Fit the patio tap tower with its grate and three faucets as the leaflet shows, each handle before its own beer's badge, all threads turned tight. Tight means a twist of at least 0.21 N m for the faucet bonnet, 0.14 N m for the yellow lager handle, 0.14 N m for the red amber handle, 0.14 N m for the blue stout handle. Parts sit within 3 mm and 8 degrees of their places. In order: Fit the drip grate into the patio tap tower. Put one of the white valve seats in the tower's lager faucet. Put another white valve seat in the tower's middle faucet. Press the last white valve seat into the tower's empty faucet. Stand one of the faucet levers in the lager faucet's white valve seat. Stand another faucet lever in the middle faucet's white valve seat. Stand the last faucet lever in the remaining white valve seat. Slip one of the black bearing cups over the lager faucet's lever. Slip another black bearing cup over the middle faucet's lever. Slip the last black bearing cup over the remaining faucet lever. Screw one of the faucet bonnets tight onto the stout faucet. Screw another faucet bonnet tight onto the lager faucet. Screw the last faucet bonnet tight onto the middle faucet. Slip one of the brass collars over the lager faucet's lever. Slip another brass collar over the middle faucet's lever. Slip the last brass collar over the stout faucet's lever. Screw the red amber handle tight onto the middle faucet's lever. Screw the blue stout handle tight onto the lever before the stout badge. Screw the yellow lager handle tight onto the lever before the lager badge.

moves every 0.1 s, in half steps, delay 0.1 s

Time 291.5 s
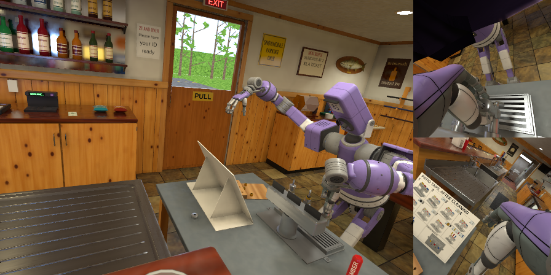C518 R551569583493599488418488445096t515488623i521606624m504606625r487607622e634555629 L635629447499600500436500423023t516476624i525438625m506438625r490457556e687580419

L501500497497626499500e452426550
L503500496497612499500t499474491m500510495e469446536
L503500496497596499500
L501500497497564499500e494486510
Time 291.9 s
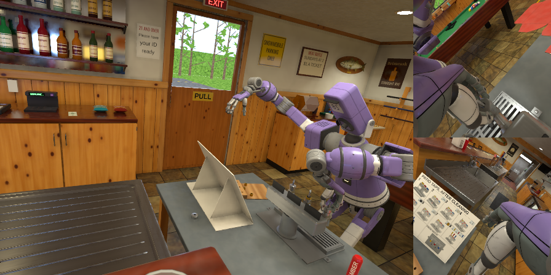C518 R551568583493599488418488445096t515488623i521606624m504606625r487607622e634555629 L635629447499600501400499497023t517476624i525437625m506438625r490457556e678569428

hold
hold
hold
Lt499477493i497513496m500510496
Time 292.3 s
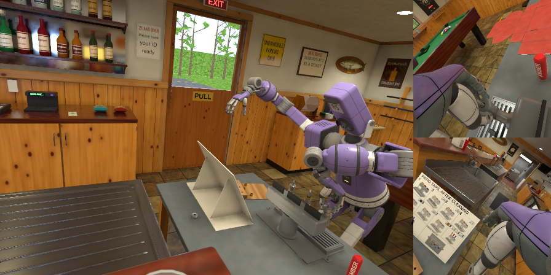C518 R551569583493599488418488445096t515488623i521606624m504606625r487607622e634556629 L635629447499600501403499525023t517475624i525437625m506438625r490457556e677567429

Lt499490498i499506499m500505499
Lt501500500i500499500m499500500
Lt500501500m500499500
Lt500501500i500498500m500498500
Lt500501500i500498500m500498500
Lt500503500i500496500m500496500
